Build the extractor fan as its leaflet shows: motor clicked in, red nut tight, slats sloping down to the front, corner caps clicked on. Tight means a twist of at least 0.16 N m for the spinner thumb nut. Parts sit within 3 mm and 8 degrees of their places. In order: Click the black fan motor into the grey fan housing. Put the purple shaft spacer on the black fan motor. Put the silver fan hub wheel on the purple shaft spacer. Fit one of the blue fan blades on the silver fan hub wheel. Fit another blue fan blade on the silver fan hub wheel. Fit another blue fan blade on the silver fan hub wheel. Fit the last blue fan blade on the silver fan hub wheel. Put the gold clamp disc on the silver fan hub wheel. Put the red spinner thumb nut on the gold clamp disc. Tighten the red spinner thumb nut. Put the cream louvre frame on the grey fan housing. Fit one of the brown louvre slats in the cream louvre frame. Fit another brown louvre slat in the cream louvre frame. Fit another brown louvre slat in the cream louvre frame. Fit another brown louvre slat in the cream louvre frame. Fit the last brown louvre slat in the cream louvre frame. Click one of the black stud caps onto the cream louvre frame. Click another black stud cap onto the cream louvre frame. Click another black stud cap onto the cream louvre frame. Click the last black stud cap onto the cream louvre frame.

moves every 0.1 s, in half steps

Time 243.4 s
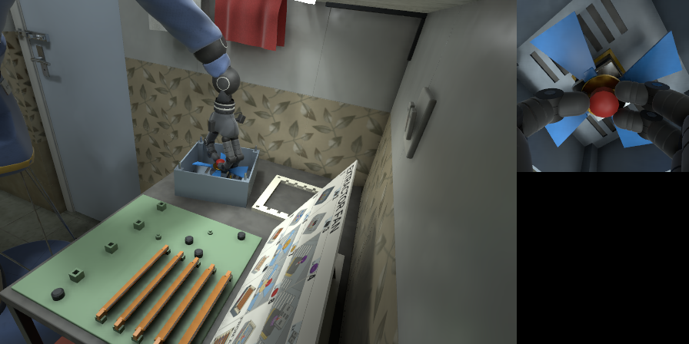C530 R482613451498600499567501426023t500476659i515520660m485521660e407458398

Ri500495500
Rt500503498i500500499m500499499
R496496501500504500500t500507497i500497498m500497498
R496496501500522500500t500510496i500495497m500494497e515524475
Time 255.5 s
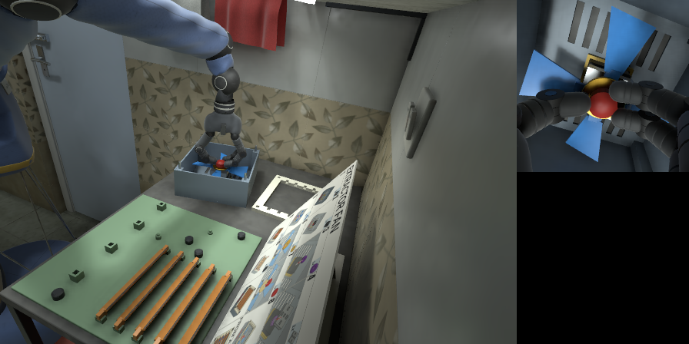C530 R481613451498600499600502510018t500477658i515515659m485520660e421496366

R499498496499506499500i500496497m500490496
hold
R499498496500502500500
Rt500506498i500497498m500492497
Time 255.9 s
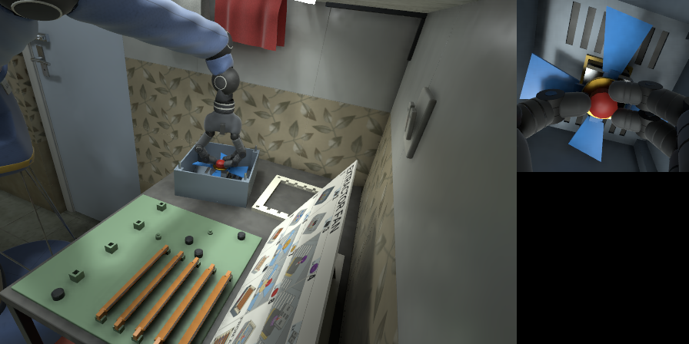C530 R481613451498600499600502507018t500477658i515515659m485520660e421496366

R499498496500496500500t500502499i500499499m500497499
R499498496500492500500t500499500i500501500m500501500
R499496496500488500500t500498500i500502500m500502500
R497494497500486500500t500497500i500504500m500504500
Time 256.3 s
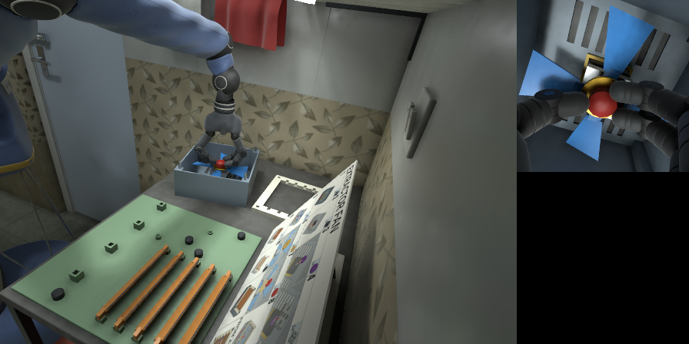C530 R482613451498600499599502512021t500475658i515516659m485521661e421496366

R497494497500490500500t500496500i500504500m500505500
R497492500t500495500i500511500m500506500
R499484501500496500500t500498500i500511500e496484507
R499474501500492500500i500508500e490468515
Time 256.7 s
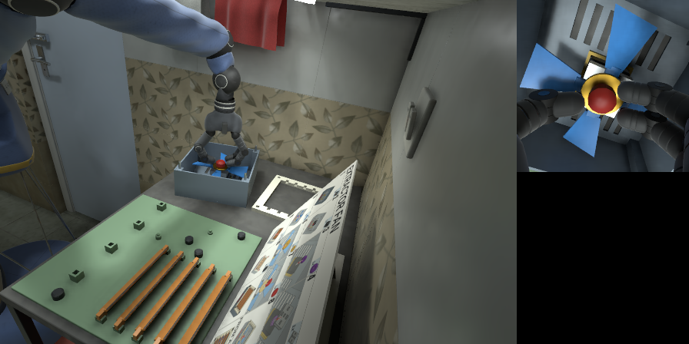C530 R482612450498600499598502517033t500470658i515525659m485526661e420494367

R506466503500484500500i500502500e488458522
R514468500500472500500i500500501e492464524
R523472501501458499500e497472525
R531476501501448499500e502478528
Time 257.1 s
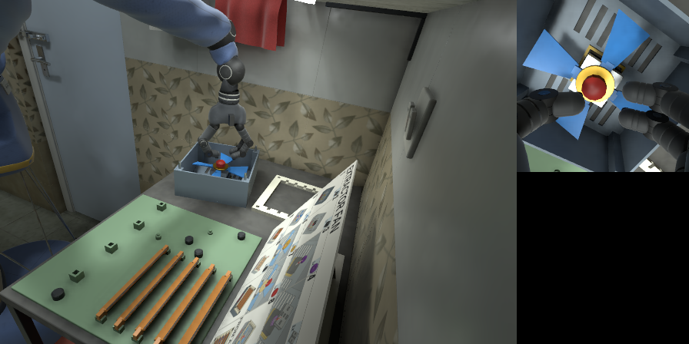C530 R485605451498600499592502538035t500471658i515528660m485527661e417485372

R535480502500440500500
R538486502500434500500
R538488502501432499500
R538486502501432499500
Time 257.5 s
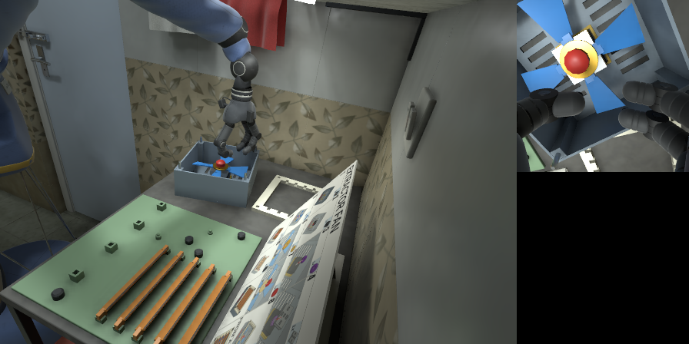C530 R494603451498600499563502578034t500471658i515528660m485527661e418479381

R537488501501432499500
R537490501501432499500
R538490502501434499500
R540492501501434499500
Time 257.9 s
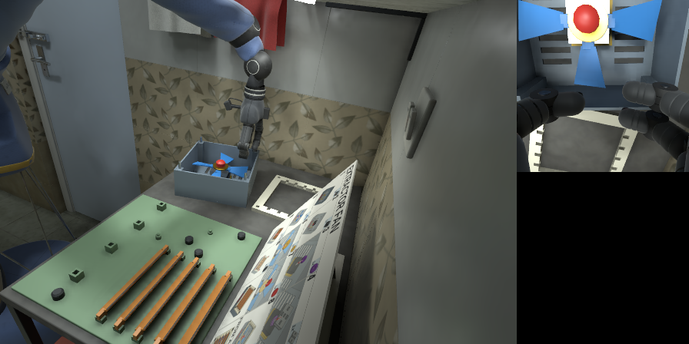C530 R503601452498600499516501599034t500471658i515528660m485527661e419474390

R538492502500432497500
R537496501500434497500e517500541
R538496502501434499500e522512532
R540498501501432499500e523514533
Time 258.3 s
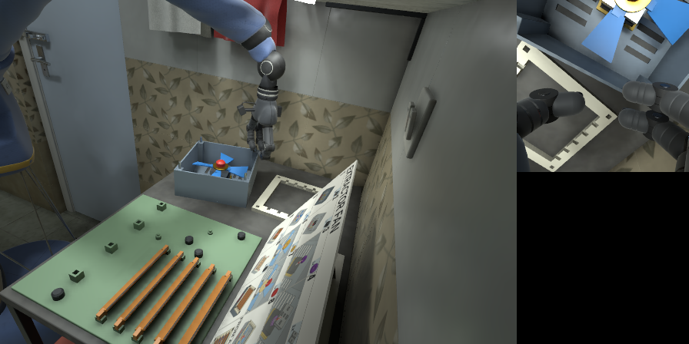C530 R513601452498600499465500594034t500471658i515528660m485527661e421473399

R538500502501432499500e526520530
R538502502500432497500e528522529
R538506502500432497500e529528525
R538510502501434499500e529524533
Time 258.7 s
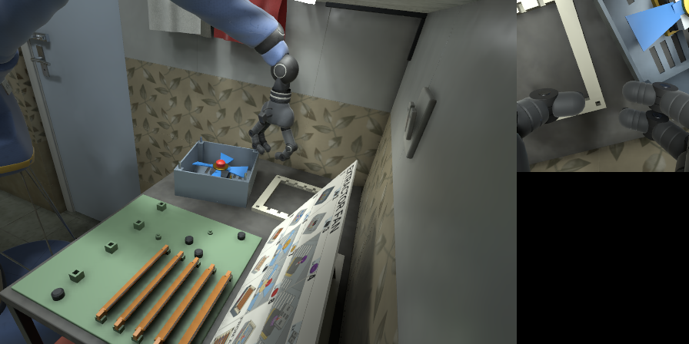C530 R522602453499600499422499563034t500471658i515528660m485527661e426476405

R537512501501434499500e527524535
R537512501500432497500e529528533
R538516502500432497500e527526540
R538518502501434499500e529530539
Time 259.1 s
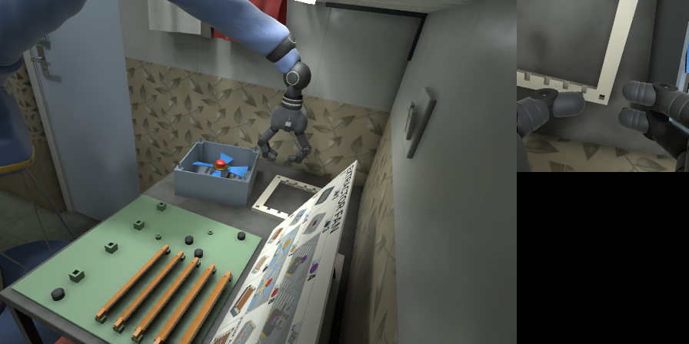C530 R531606453498600499401499515034t500471658i515528660m485527661e430479413

R538520502501434499500e530536535
R538524500500432497500e527532540
R538524502500432497500
R537522504501432499500
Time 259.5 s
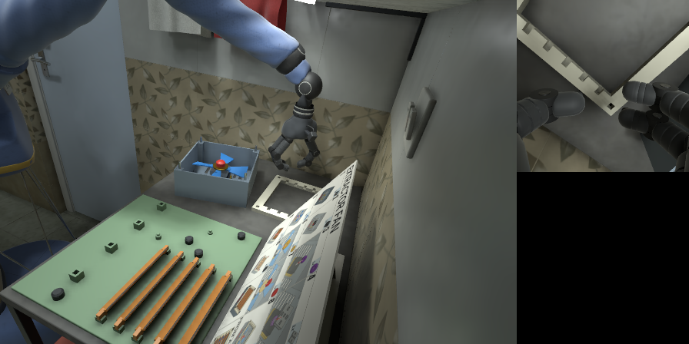C530 R540611453498600499405498470034t500471658i515528660m485527661e435484423

R538522502501432499500
R537524501502434496500
R534524501502438496500
R531520501501444499500
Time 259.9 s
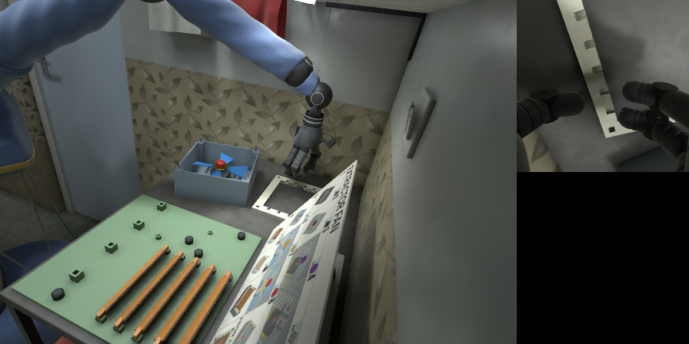C530 R550618454499600499437499423034t500471658i515528660m485527661e439489433

R525514501501454499500
R518508502500468497500
R508502500500482497500
R503498500501492499500
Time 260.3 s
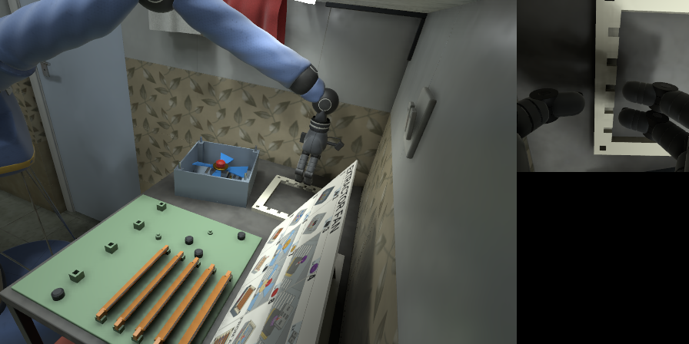C530 R554621454499600499458499409034t500471658i515528660m485527661e441493438

hold
hold
hold
R496502498
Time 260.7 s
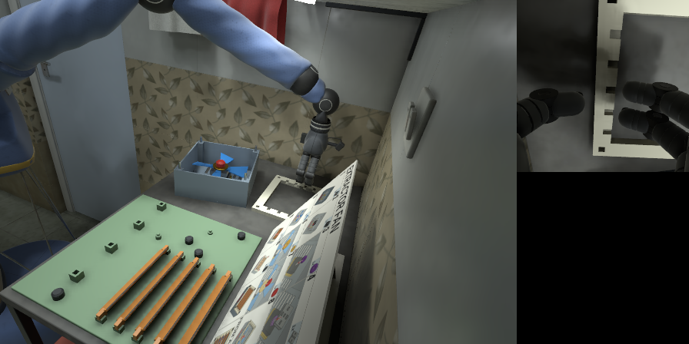C530 R555621454499600500460499408034t500471658i515528660m485527661e441493437

R496510498
R497520497
R497528497
R496528498
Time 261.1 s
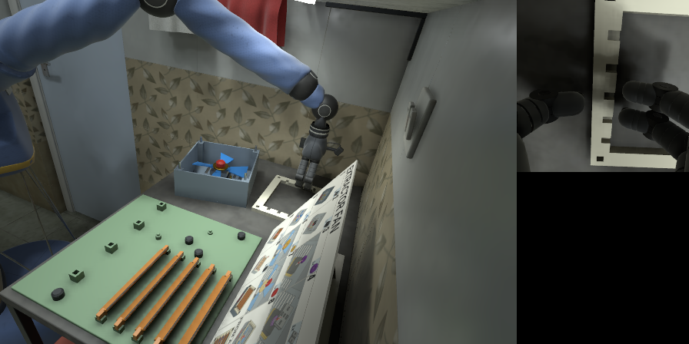C530 R555626453499600500460499408034t500471658i515528660m485527661e442496437

R497522500
R497512500
R496504501
hold
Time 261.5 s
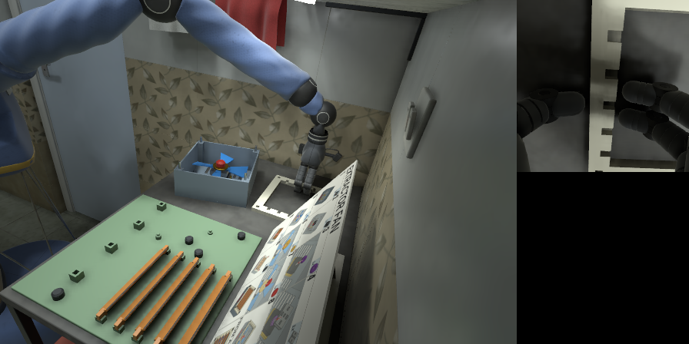C530 R555630453499600500460499408034t500471658i515528660m485527660e443498437

hold
R497498500t500504501i500496500m500495500
Rt500505501i500495500
Rt500505500i500495500m500495500
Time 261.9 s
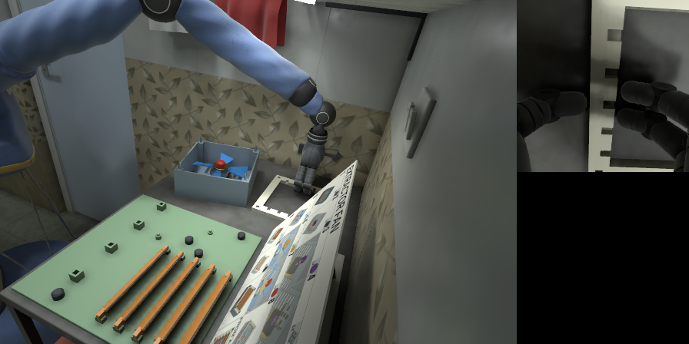C530 R554631453499600500460499408029t500474659i515525660m485524660e443498437

Ri500495500m500495500
Rt500503500i500495500m500495500
Ri500495500m500499500
Rt500501499i500498499m500498499
R499498501t500507495i500494496m500493496
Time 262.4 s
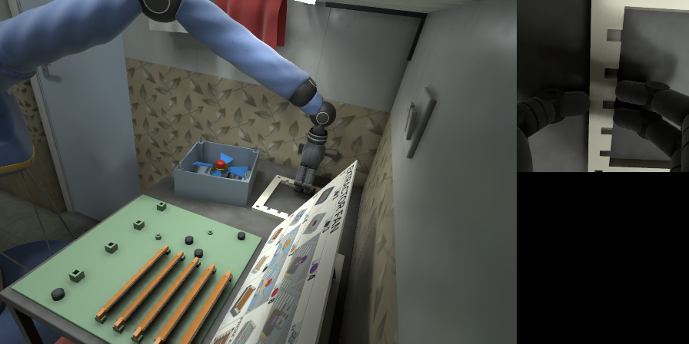C530 R554630453499600500460499408022t500476659i515521660m485521661e443498437

Rt500513492i500489494m500487494
Rt500515492i500487494m500486494
Rt500515492i500487494m500486494
hold
Rt500515492i500487495
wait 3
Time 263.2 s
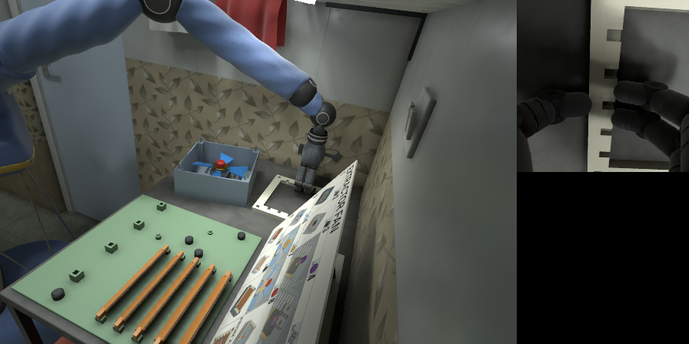C530 R555631453499600500460499408019t500478657i515519659m485519659e443498437

R497490500499500499500
R497482500497500500500
R496472501496500501500
R497464503494500503500
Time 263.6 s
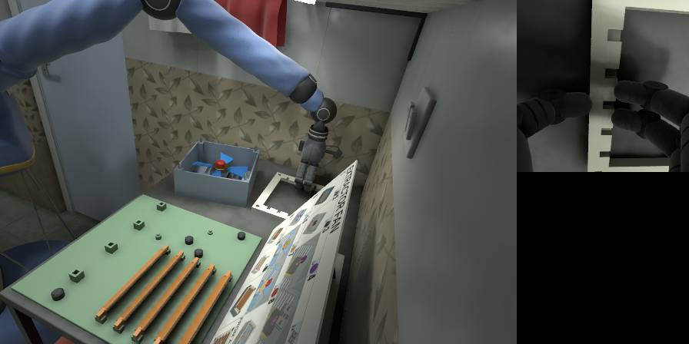C530 R555627454499600497460497408019t500478657i515520660m485520660e443496439

R499466501494500503500
R497474500494500503500
R497484500
R497490500
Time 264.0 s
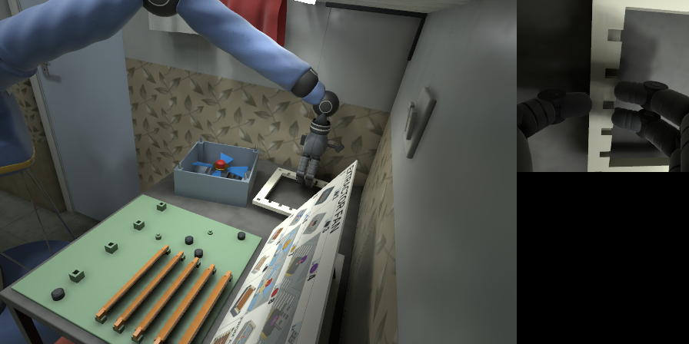C530 R555623453497600495460494408019t500478657i515520660m485520660e442495442

R496494498497500500500
Rt500515493i500486493m500485493e513524505
hold
R497494500
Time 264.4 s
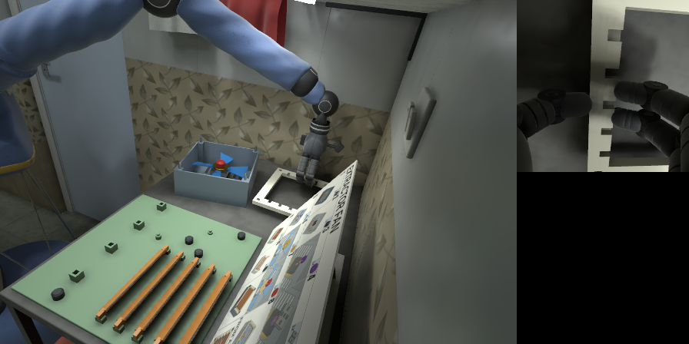C530 R555623453497600494460494408019t500478657i515520660m485520660e442495441

hold
R497490500
R497484500
R496472501499500501500
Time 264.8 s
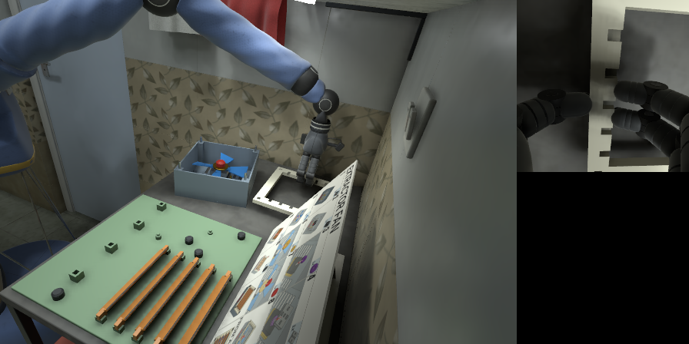C530 R555622453497600494460494408019t500478658i515520660m485520661e442495441

R496456501e503506506
R494438500e500500500
R490426501e497496500
R481420507497498500500e492488500
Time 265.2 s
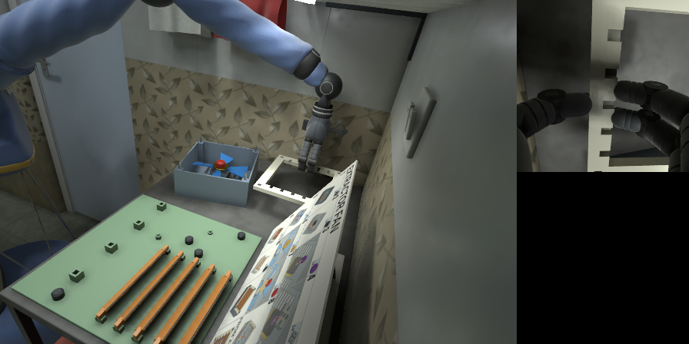C530 R554608454498600495461494408019t500478658i515520660m485520661e439490439

R469424511496496501500i500486492m500485492e487482501
R450442514497496503500
R436458520497494503500
R424474522497492503500e480474467
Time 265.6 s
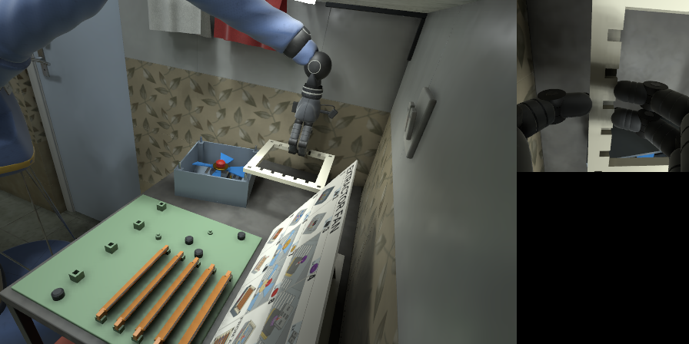C530 R542598457498600494465493407019t500478658i515520660m485520660e433480435

R417486526499492501500e489490439
R413496525499492501500e493502432
R412498526497490503500e496512432
R409496529498490504500e502522432
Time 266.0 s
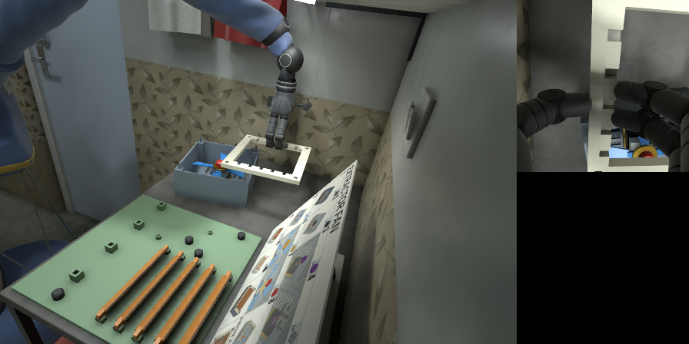C530 R526597462499600493470494405019t500478658i515520660m485519660e429477416

R409496529498490504500e497512448
R410496528497492503500
R412496529497492503500
R412498526497490503500
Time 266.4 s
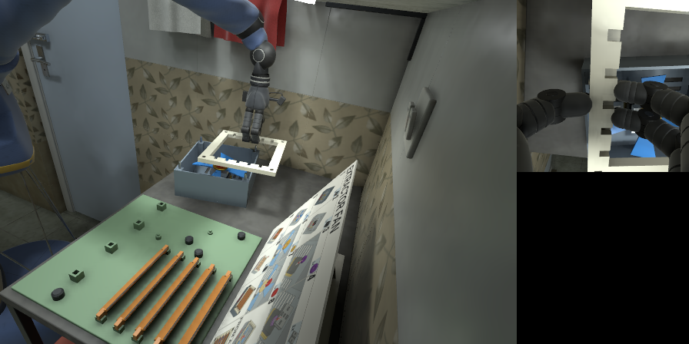C530 R504597469500600493478493403019t500478658i515520660m485519660e425476405

R413498525498490504500
R423500524500492503500
R432504521499494501500
R449506516497496503500
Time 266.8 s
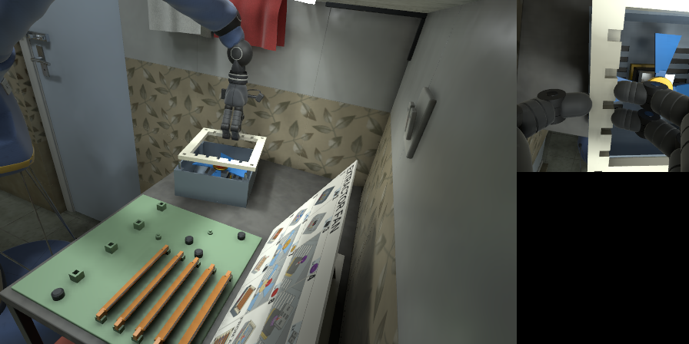C530 R488598473500600492484492402019t500478658i515520660m485519660e422473400

R466506510e507512493
R481502507500498503500t500514493i500485491m500485491e507514493
R490500501e504506499
Re504502504
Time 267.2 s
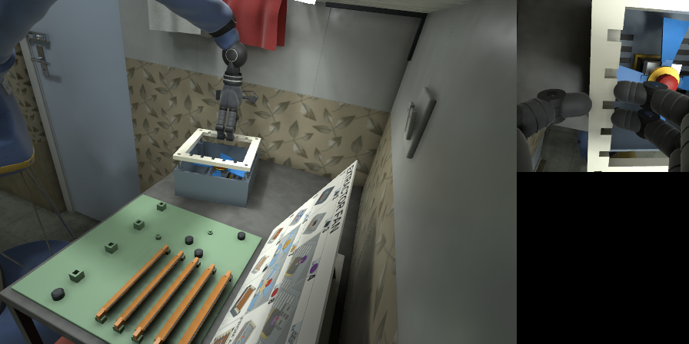C530 R485600474499600493485492401019t500478658i515519660m485519660e422474398

hold
hold
hold
R499498501
R499500501
